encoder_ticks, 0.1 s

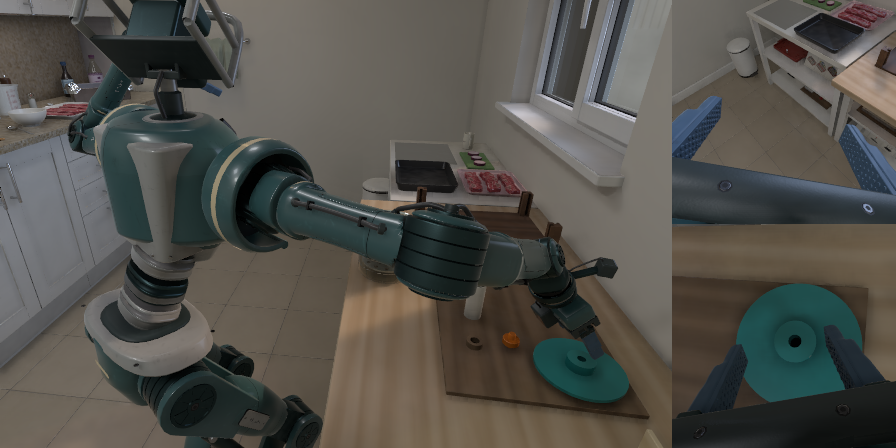R joints 45 100 -68 98 -117 42 55, 406 -638 92, 47 -35 -81, -61 -79 -1, 72. L joints -8 79 72 135 -92 94 13, 338 385 443, 88 2 -47, -16 -93 -33, 110. Torso joints 329. Base. Camera -329 -717 590, 67 61 -43, 68 -74 1
2565,3181,1279,3158,720,2521,2673,72,1958,2952,2864,3583,1001,3122,2199,110,329,0,0,2048

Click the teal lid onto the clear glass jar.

2553,3166,1264,3125,700,2503,2696,72,1958,2952,2864,3583,1001,3122,2199,110,329,0,0,2048
